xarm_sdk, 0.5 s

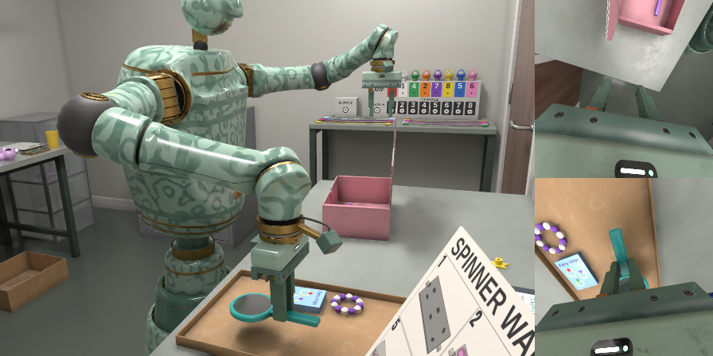R 429 -504 61, 0 0 -100, -13 -99 0, 17. L 504 298 246, 1 -7 -100, -100 -3 -1, 44. Base. Camera 612 -1093 451, -31 91 -28, 95 31 -4
right.set_servo_cartesian([428.9, -504.1, 60.6, 179.9, -0.2, -7.6])
right.set_gripper_position(132)
left.set_servo_cartesian([504.2, 297.7, 246.4, -179.6, -3.8, -88.2])
left.set_gripper_position(338)
base.move(0.0, 0.0, 0.0)

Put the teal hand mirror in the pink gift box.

right.set_servo_cartesian([435.8, -379.4, 103.0, 179.2, -0.1, 14.2])
right.set_gripper_position(102)
left.set_servo_cartesian([503.9, 298.3, 246.4, -179.6, -3.8, -88.2])
base.move(-0.1, 0.0, 0.0)
